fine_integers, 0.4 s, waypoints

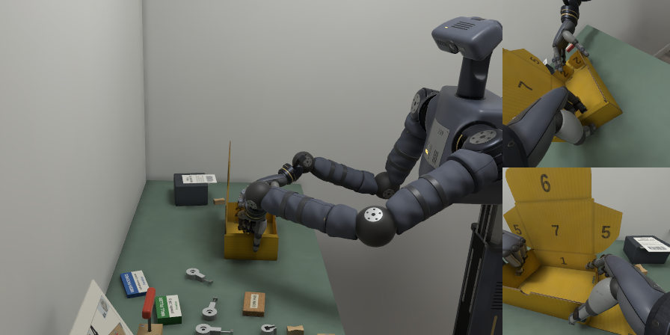R 581 -159 909, 21 65 -74, 98 -10 18, 96, tips 15 -9 124, 21 100 126, 10 108 124, -16 104 120, -28 98 106. L 603 52 895, 6 0 -100, -2 100 0, 5, tips 16 -30 123, 17 -55 121, 6 -45 59, -10 -43 56, -22 -42 51. Base. Camera 678 1526 1678, -3 -94 -35, -100 2 4
58129,-15930,90901,-19021,-18356,-9083,9600,1469,-911,12391,2121,10014,12605,953,10796,12443,-1646,10372,12037,-2821,9821,10560,60259,5169,89473,-264,30823,56,470,1623,-3025,12313,1684,-5454,12110,626,-4537,5870,-981,-4259,5558,-2205,-4182,5101,0,0,0

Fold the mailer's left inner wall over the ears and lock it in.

58414,-15962,90467,-19078,-18183,-8972,9529,1488,-731,12409,2115,10039,12611,388,10542,12497,-1284,9807,12201,-2817,9829,10586,60268,5569,86273,-287,31055,32,0,1721,-4934,11712,1782,-4720,11914,610,-4572,6296,-992,-4239,5546,-2123,-4059,5226,1,0,-1
